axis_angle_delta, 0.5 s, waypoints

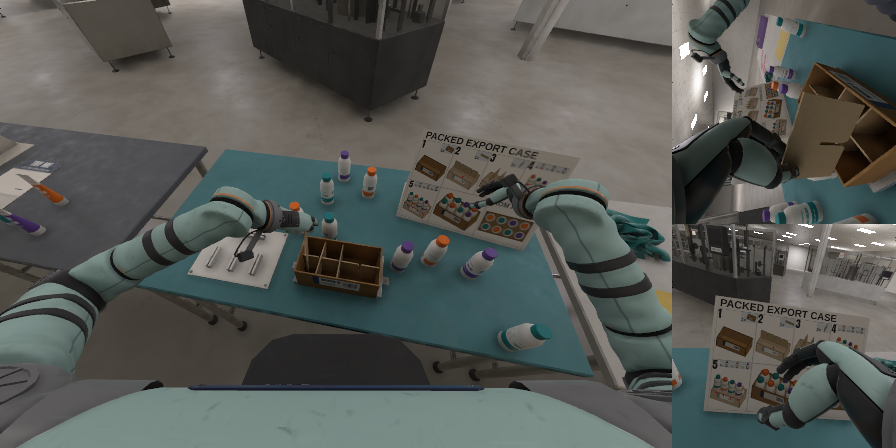R 449 -351 242, 38 43 -82, 75 -66 0, 45, tips 13 11 105, 20 68 105, 6 68 105. L 396 78 195, 50 -3 -87, -3 100 -5, 0, tips 13 -34 104, 19 -45 105, 5 -45 105. Base. Head 0 53. Camera 71 0 650, 59 0 -81, 0 -100 0

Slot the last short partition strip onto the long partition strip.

right position: 0.0 -0.1 0.0; gripper: 4.4; thumb: 0.0 0.0 0.0; index: 0.0 -0.1 0.0; middle: 0.0 -0.1 0.0
left position: -1.5 -13.6 0.4; rotation: -0.03 -0.02 1.00 12.9; gripper: 0.0; thumb: 0.1 -1.1 -0.4; index: -0.1 0.6 -0.2; middle: -0.1 0.5 -0.3
base: 0.0 0.0 0.0
